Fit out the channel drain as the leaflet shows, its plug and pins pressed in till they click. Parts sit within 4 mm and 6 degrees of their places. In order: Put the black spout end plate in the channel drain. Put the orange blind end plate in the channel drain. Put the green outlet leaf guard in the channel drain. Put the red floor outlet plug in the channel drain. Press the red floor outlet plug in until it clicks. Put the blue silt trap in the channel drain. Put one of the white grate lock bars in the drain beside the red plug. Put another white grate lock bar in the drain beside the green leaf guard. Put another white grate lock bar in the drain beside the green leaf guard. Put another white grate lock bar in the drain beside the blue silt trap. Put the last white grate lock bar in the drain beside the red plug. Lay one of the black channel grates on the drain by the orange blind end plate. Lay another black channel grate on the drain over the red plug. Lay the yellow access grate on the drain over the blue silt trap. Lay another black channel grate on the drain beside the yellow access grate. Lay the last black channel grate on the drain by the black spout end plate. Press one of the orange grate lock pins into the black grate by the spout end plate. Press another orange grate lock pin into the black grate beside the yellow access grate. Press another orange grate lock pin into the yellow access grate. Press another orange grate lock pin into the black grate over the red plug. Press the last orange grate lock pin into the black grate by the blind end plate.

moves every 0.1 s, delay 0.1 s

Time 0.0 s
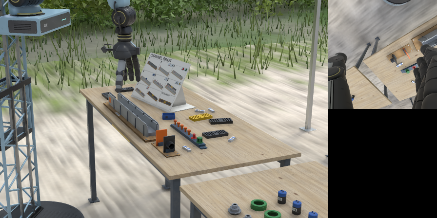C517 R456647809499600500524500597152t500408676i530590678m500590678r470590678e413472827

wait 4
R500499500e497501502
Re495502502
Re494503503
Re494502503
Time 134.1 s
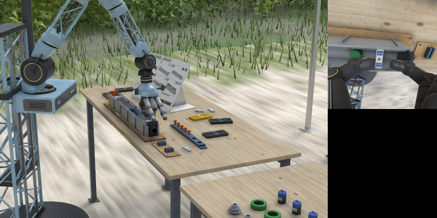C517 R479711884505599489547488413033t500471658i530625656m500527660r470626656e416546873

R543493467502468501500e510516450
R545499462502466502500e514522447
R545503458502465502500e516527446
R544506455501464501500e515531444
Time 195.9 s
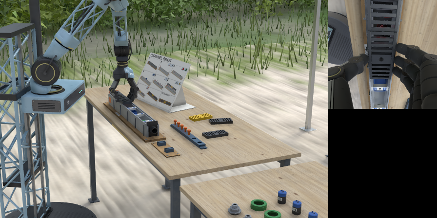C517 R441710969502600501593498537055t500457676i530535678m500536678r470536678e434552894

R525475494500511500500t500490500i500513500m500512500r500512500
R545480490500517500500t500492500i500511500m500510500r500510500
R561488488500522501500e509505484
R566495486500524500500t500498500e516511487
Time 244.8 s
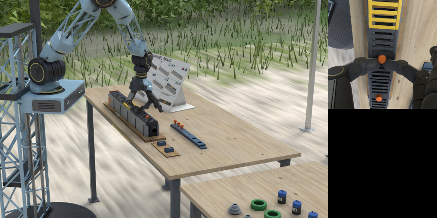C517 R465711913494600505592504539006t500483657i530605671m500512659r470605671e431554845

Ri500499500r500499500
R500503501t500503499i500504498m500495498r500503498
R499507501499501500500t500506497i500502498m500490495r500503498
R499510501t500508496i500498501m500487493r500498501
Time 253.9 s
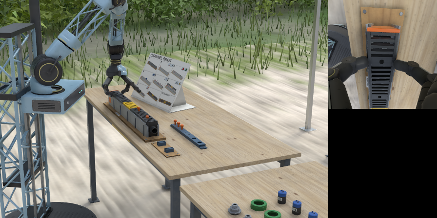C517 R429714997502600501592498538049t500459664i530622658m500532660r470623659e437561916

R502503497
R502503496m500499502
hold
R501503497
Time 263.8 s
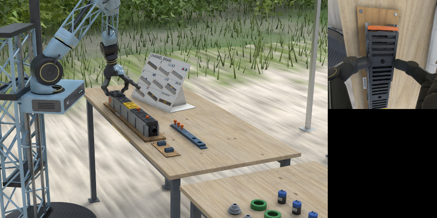C517 R429712997514599510591484538047t500462664i530622658m500533664r470623659e427554917

R500498500t500500499m500504507
R500496500t500499499m500506506
R500493500t500498499m500508504
R500490499t500497501m500506500
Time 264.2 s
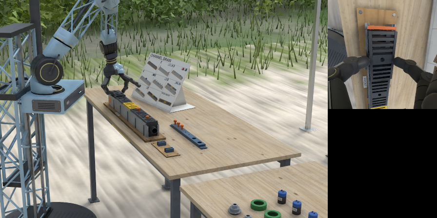C517 R429710997514598511591483537051t500461666i530625657m500535673r470624657e425552916

R500492499t500498502m500504497e502499492
Rt500498502e503501495
Rt500498501
Rm500501499
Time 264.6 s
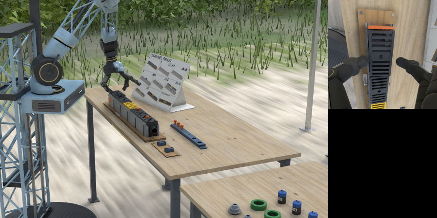C517 R429707997514598510591483537060t500457668i530624657m500540672r470625657e426551914

hold
R501502500497500503500
R502505501494500508500
R503509502492500511500
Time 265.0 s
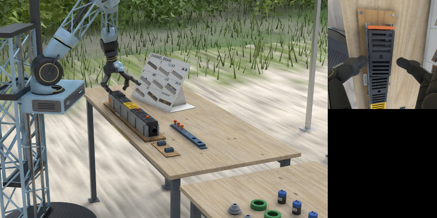C517 R429708997512599508592486538062t500456668i530624657m500541671r470625657e430554913

R502512501493499510500
R499510500496499506500
R497506499
R497502499
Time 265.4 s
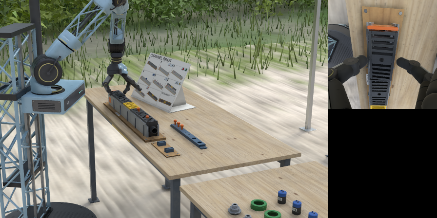C517 R430712997500600500592500539062t500456668i530624657m500541671r470625657e438562914

R496501499
R498500499
hold
hold
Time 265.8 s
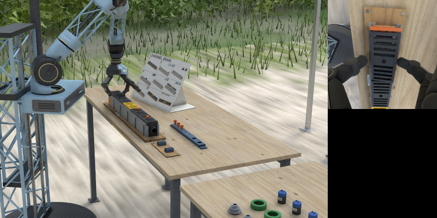C517 R429712997500600500592500539062t500456668i530624657m500541671r470625657e438562914

hold
R499500499
R498500499
R497500499
hold
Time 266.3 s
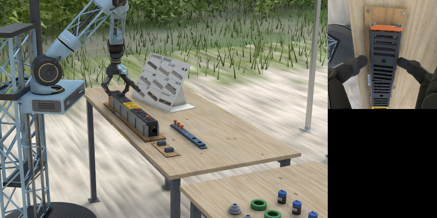C517 R428712996500600500592500539062t500456668i530624657m500542671r470625657e438561914

hold
hold
R502491500
R503484501
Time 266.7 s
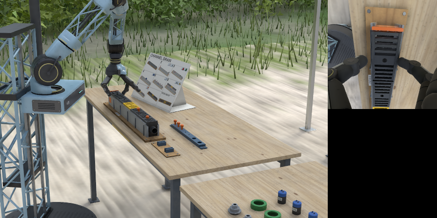C517 R428711996500600500592500539062t500456668i530624657m500542671r470625657e437561914

R503485501
hold
hold
hold
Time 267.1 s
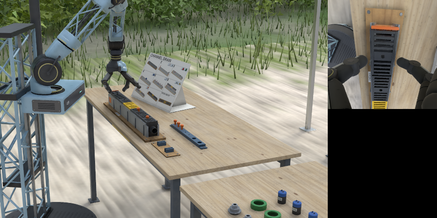C517 R429708997500600500592500539062t500456668i530624657m500542671r470625657e436559912

hold
R504491491t500504495m500496495
R508482481t500507490m500493490
R515479464t500510490m500491490e494484462
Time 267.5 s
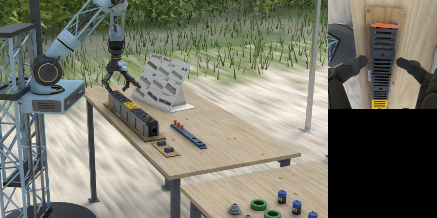C517 R430706995500600500592500539057t500458666i530624657m500539668r470625657e436558911

R520484451t500509494m500490494e494484454
R525490442t500506497m500491498e490482452
R525493439t500504499m500497499e475476464
R525495440t500503500m500497499e467474474
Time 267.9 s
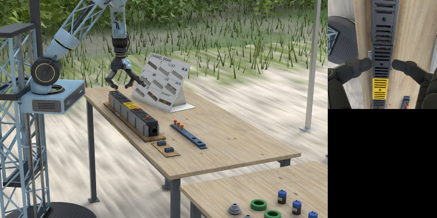C517 R439699972500600501592500539035t500469657i530624657m500527660r470625657e429548890

R525497440499500500500t500503501m500498500e466477479
R526498438t500496505m500493498r500499501e476484474
R527499436t500502501m500499500r500501500e484490468
R528501436e490495464
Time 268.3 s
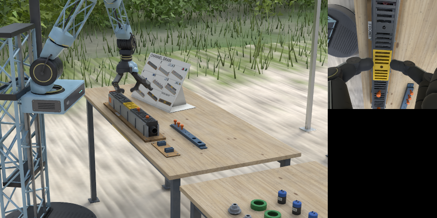C517 R450698948500600501592500539031t500469659i530624657m500523659r470625657e419541879

R527503436e492498464
R526506438r500499501e496500467
R524508441e499502470
R519513453e505506478
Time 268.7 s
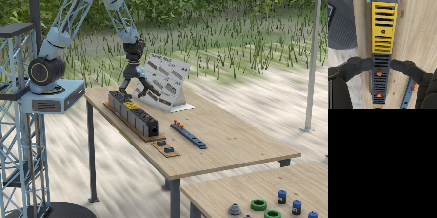C517 R459700926500600501592500539030t500472658i530624657m500525660r470624657e417541867

R513517468e510508487
R507514484e509506496
Re504502501
hold
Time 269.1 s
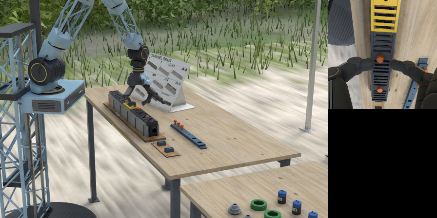C517 R464706914499600500592500539030t500472658i530624657m500526660r470624657e420543860

hold
hold
R499503498t500502500m500498500
R498505497499501500500t500505500m500495500
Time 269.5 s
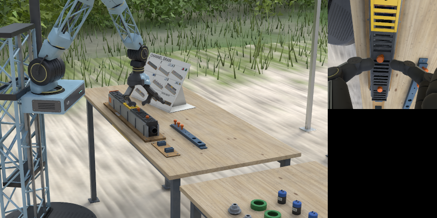C517 R464706914500600500592500539030t500472658i530624657m500526660r470624657e420543861

R498507498
R500507500t500504500m500495500
R501506500t500503500m500495500
R501504500t500503500
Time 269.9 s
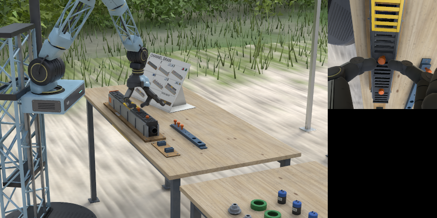C517 R464708913500600499592501538020t500476658i530624657m500520660r470624657e422544862

R501501501t500503500m500495501
R501500501t500504499m500495500
R502500500t500504499m500495500
R501500500t500504500m500495500
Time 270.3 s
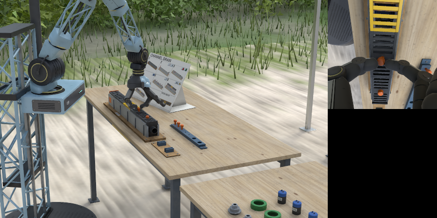C517 R464709913500600499592501538010t500480658i530624657m500514660r470624657e423545862

Rt500499500m500499500
Rt500501499m500497498r500499500
Rt500503497i500496503m500495496r500496503
Rt500505497i500492507m500493496r500493506
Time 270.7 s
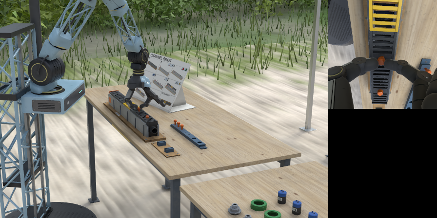C517 R465709913500600499592500538009t500480658i530624657m500513660r470623658e423545862

R500500500i500492506m500494497r500492506
Ri500492506m500493497r500492506
Rt500506497i500492506r500492506
R501499500499500501500i500492505r500492505
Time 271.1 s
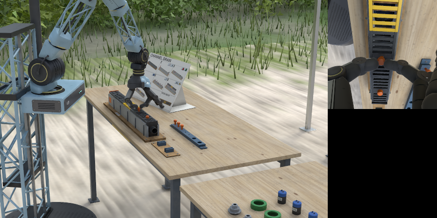C517 R465709913500600499592500538009t500480658i530614665m500513660r470614665e423545862

R501498501497500505500i500492505r500492505
R502498502496500507500i500492505r500492505
R502499502495500508500t500505497i500492505m500492496r500492505
R501499501496500505500i500492504r500492505
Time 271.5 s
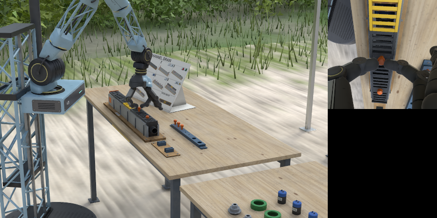C517 R465708914493600495592508538009t500481658i530605671m500513660r470605671e426547862

R501500501
R500502500
R500504499500500500500i500496502r500498501
R500505500
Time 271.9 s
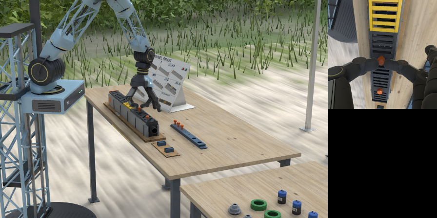C517 R465709914490599492592512538009t500481658i530598675m500513660r470598675e429549862

R500503500
hold
hold
R499500500501500499500
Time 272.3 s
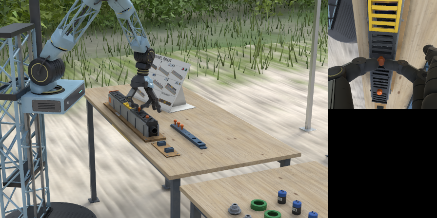C517 R465709914490599492592512538009t500480658i530595677m500513659r470598676e429549862

R499499500502500498500
R499499499504500495500
R499499499504500494500
R499499499503500496500
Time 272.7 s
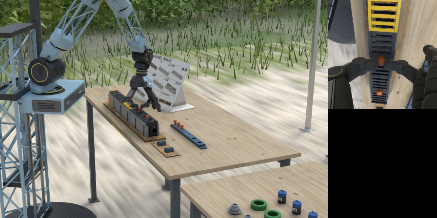C517 R465709914494600496592507538009t500480658i530595677m500513660r470598676e427548862

R499500500
R500503500
R500504500e504503498
Re504503497
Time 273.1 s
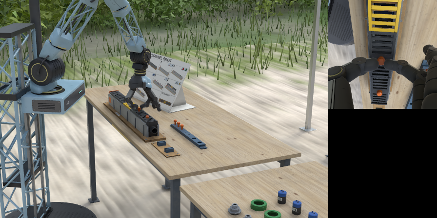C517 R465710914497600498592504538009t500480658i530595677m500513660r470598676e425546862

R500502500
hold
hold
hold
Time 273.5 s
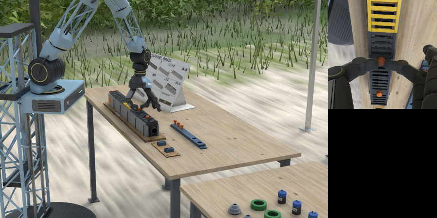C517 R465710914497600498592504538009t500480658i530595677m500513660r470598676e426547861

R500504500t500510495i500504498m500486493r500502499
R500507500t500515491i500505497m500478486r500502498
R500510500t500518489i500503498m500474483r500501499
R500513500i500499500r500499500
R499516499t500517490i500497501m500473482r500497501
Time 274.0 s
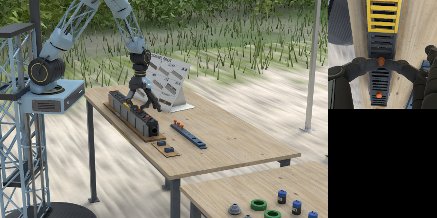C517 R465711914497600498592504538009t500481657i530598674m500513660r470599674e428548862

R500515500m500473483
R500515500
Rt500518492i500499501r500498501
R500514500
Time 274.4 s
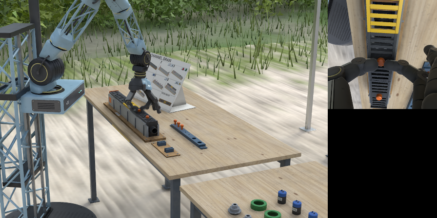C517 R465712914497600498592504538010t500479656i530596675m500513657r470596676e428548862

hold
hold
R500507500t500509497m500486494
R500502500t500501500m500499500
R500501500t500499500
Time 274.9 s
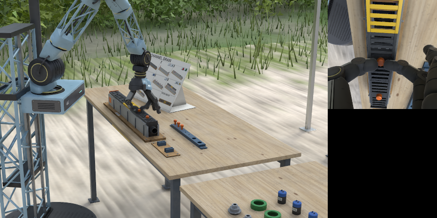C517 R465712914496600498592504538010t500479656i530595676m500512658r470594676e428548862

Rm500501500
R500501500t500498500m500501500
R500499500t500498500m500502500
R501490499t500494500i500502499m500506500r500502499
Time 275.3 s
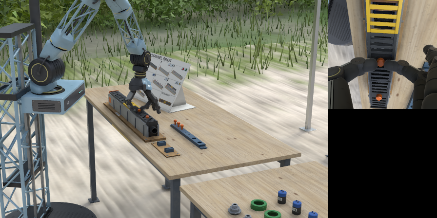C517 R465712914496600498592504538012t500478656i530595676m500513657r470594676e428548862

R505481497t500493501i500516491m500511502r500515492
R520481491501500499500t500495501i500519489r500517491
R537488485t500498501i500522486m500507502r500517490e503506481
R551497480t500500501i500514490r500515490e516516477
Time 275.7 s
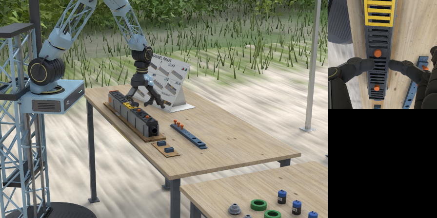C517 R470706912497600498592503538027t500472657i530610668m500523659r470608669e424546860

R557502477500500499500i500510492r500513490e522521477
R558505476i500506495r500510492
R558508476501500498500
R558511477
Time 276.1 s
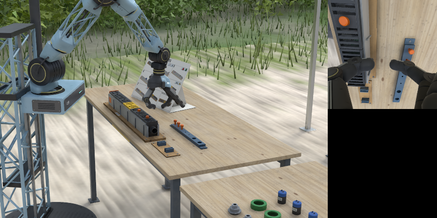C517 R495707902498600499592502538029t500472657i530624658m500525660r470623658e434556849

R557515477i500501499
R552521480500500498500e529532487
R544527482
R527529488500500498500
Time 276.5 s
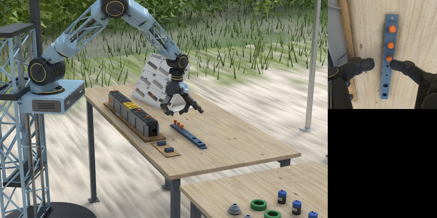C517 R515714895499600500592501538029t500472658i530624657m500525660r470624657e443566845

R512526495
R502516500500500498500
hold
hold
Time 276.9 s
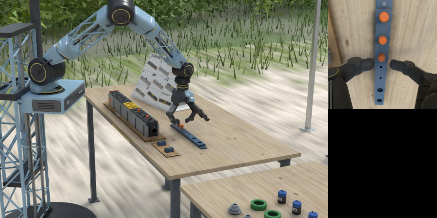C517 R520722893500600500592500538029t500472658i530625657m500525660r470624657e450574843

hold
hold
R500503500t500504500m500497500
R500506500t500505500m500496500
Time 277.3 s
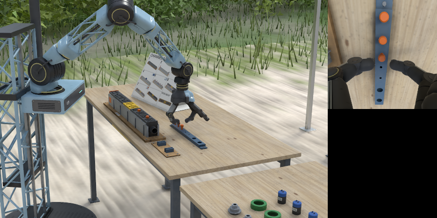C517 R520722893500600500592499538029t500472658i530625657m500525660r470624657e450574844

R500508501m500496500
R500507501t500504500m500496500
R499505500m500496500
R499504500t500503500m500496500
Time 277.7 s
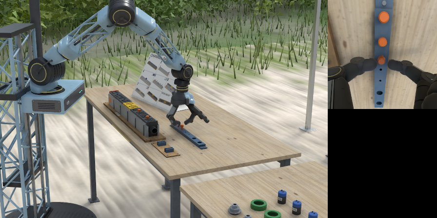C517 R520725893500600500592499538018t500478658i530625657m500520660r470624657e451575844

Rt500503500m500496500
Rt500504500m500496500
Rt500504500m500496500
Rt500504500m500496501
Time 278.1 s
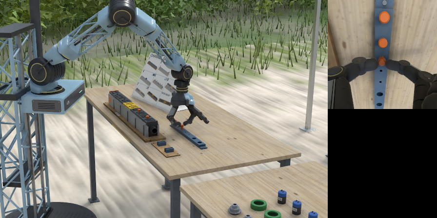C517 R519726893501600500592499538012t500481658i530625657m500516660r470624657e451575844

Rt500500499m500499500
Rt500501498i500497502m500497498r500498502
Ri500493506m500496497r500493506
Rt500503499i500493506m500495498
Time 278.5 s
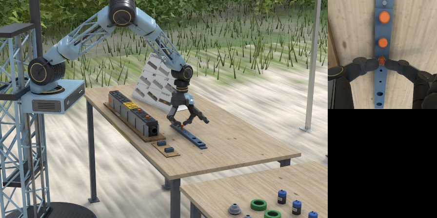C517 R520726893501600500592499538010t500481658i530623658m500514660r470623658e451575844

Ri500493505m500495498r500493506
R500493500t500504499i500492506m500494498r500493505
R499481501t500505498i500492506m500493497r500493505
R492467506i500492505m500492496r500494504e483480500
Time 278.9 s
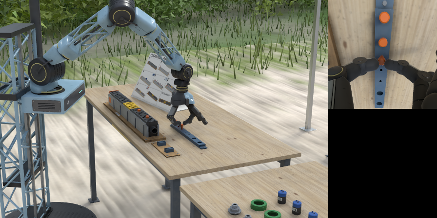C517 R519723893500600500592499538009t500481658i530613666m500514660r470613667e450573844

R479458515i500492505r500492505e475470504
R465458526i500492505r500492505e471465511
R453465535i500492505r500492505e470464519
R447474540i500492504r500494504e471467523
